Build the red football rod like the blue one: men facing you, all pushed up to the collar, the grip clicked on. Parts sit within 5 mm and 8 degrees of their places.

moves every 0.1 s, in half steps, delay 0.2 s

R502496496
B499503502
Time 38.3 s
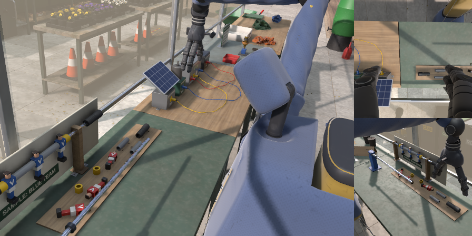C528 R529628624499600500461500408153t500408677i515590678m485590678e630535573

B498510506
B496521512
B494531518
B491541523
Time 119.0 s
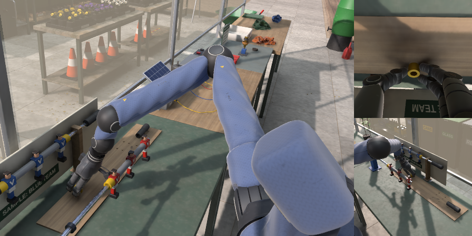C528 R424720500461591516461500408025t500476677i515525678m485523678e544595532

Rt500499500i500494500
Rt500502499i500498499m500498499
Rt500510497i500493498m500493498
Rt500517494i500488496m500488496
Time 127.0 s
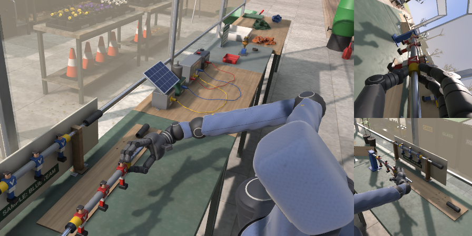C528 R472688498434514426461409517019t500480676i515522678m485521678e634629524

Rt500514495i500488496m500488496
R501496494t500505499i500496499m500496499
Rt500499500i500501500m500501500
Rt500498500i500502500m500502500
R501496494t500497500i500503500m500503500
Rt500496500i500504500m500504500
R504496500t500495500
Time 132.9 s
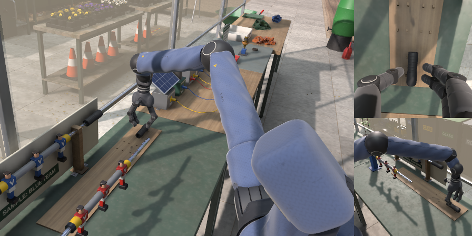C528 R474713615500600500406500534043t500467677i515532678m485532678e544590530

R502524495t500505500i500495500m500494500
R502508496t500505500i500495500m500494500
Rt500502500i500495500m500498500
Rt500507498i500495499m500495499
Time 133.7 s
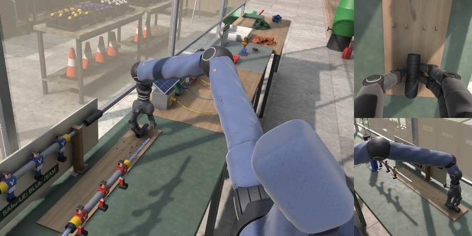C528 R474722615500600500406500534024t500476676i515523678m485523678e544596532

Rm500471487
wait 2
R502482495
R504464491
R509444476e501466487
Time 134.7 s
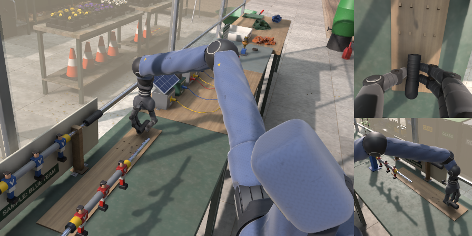C528 R476713610500600500406500534022t500478675i515522678m485522678e549586529

R528460418
R530454410
R532448405e555458477
R534446401e554456472
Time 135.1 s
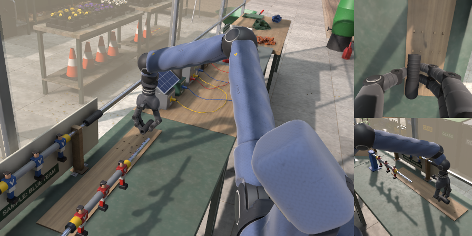C528 R481704594499600500406499534022t500478675i515522678m485522678e562574524

R534446401e553460471
R532450405496500500500e551464470
R527456416e542472475
R522462429
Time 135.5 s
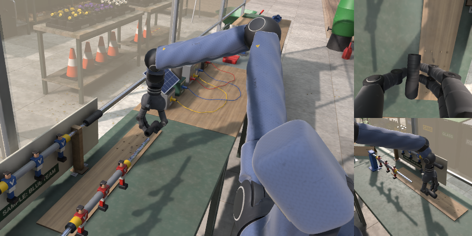C528 R488694574499600500406499534022t500478675i515522678m485522678e577563517

R511476448
R502488466
R498494481
R498496490
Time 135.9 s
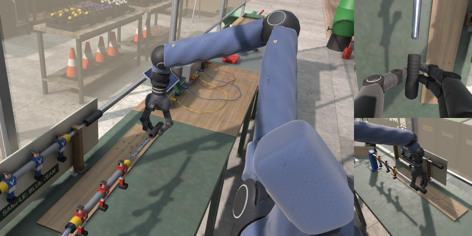C528 R492687559499600499406499534022t500478675i515522678m485522678e586557511

hold
hold
R500494496
R497494488500498500500
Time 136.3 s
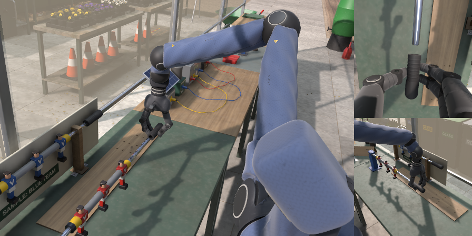C528 R492687557499600498406500534022t500478675i515522678m485522678e586557511

R496494480
R494496475
R492496470
R492496465
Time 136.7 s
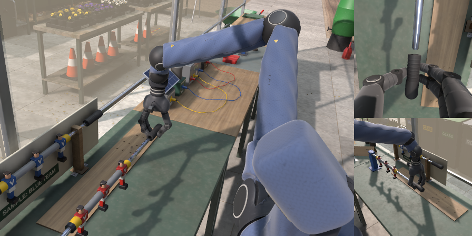C528 R491686554499600498406500533022t500478675i515522678m485522678e586557511

R490496460497500501500
R485496451
R483496446t500534483i500471487e490502502
R485496451
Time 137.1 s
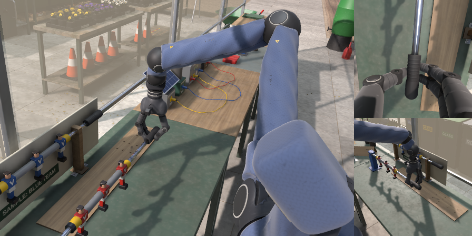C528 R488686547499600497406500533022t500478675i515522678m485522678e587557511

R491496463
R493496473500500500500
R494498475
R492498470
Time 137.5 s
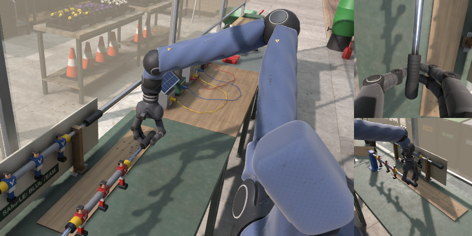C528 R485686538499600497406500533022t500478675i515522678m485522678e586557511

R492496465
R493496466
hold
R497492483
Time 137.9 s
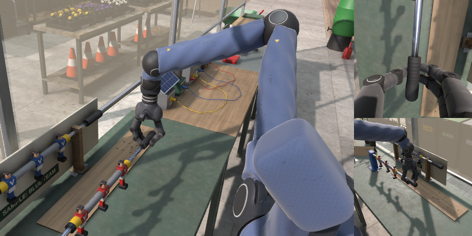C528 R484687536499600498406500534021t500479675i515522678m485522678e585556511

R499492488
R499490493
R500490496
R500492496
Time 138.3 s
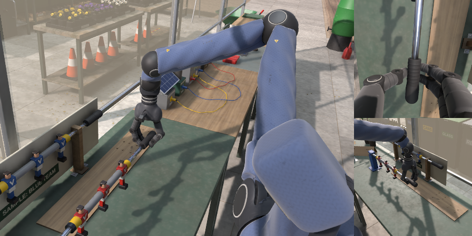C528 R484687536500600498406500534021t500479675i515522678m485522678e585557511

hold
hold
R501492498
R503490503
hold
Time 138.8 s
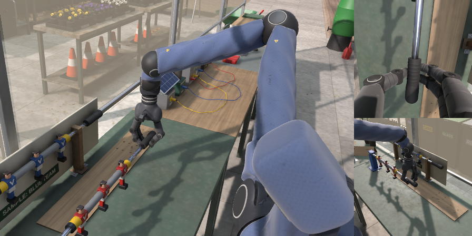C528 R484687536500600497406501533021t500479675i515522678m485521678e585557511

hold
hold
Rt500518493i500485495m500485495
Rt500499500i500499500m500499500
Rt500499500i500501500m500501500
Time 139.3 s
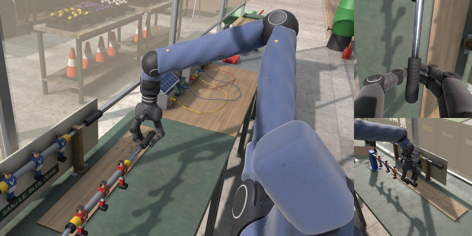C528 R484687536499600497406501533021t500479675i515522678m485521678e585557511

R504490502t500498500i500502500m500502500
Rt500497499i500503499m500503499
R502490501t500492500i500507499m500508499
R501480498t500484500i500516499m500517499
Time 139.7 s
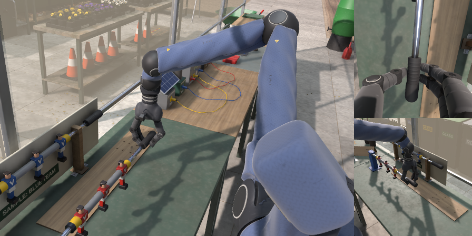C528 R485686536499600497406500533027t500476676i515525679m485524679e586557511

R503464497t500486501i500513500m500514500
R514438493i500508500m500508500e514472474
R526418486i500502500e527460460
R548410478e547458451
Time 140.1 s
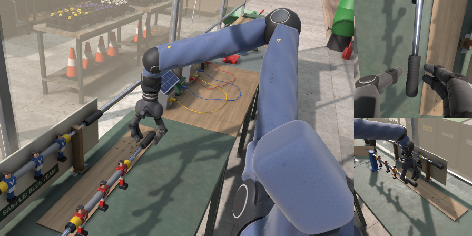C528 R485682537499600497406500533053t500462676i515538678m485538678e587555509

R564416474e561462449
R573422474e574486463
R571432475e574508481
R553452480e552506486
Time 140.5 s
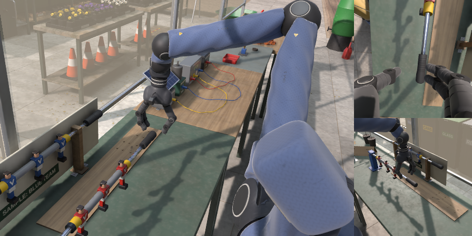C528 R494665533498600498406499533058t500459676i515540678m485540678e598546498

R533470486
R515484491
hold
hold
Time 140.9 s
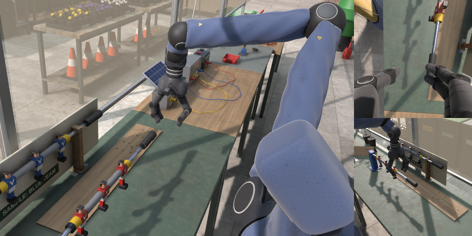C528 R505654529498600498406499533058t500459676i515540678m485540678e611546493

hold
hold
hold
hold
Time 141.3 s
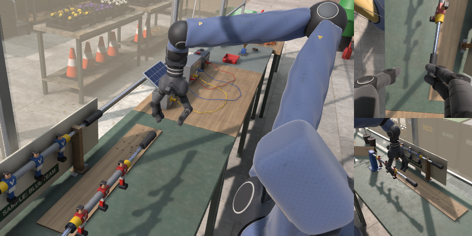C528 R506654529499600497406500533058t500459676i515540678m485540678e611545493

hold
hold
R501498498
hold
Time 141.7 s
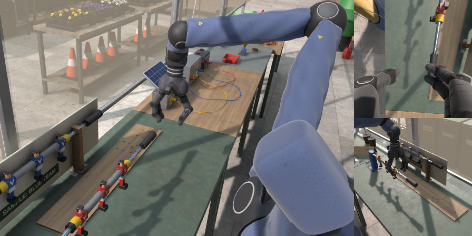C528 R506654529499600497406500533058t500459676i515540678m485540678e611545493

hold
hold
hold
hold
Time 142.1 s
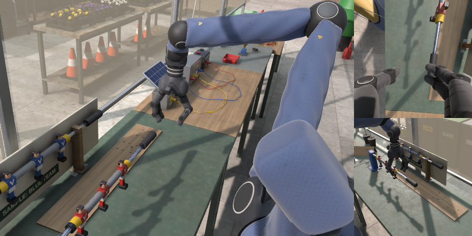C528 R506654529499600497406500533058t500459676i515540678m485540678e610545493

done
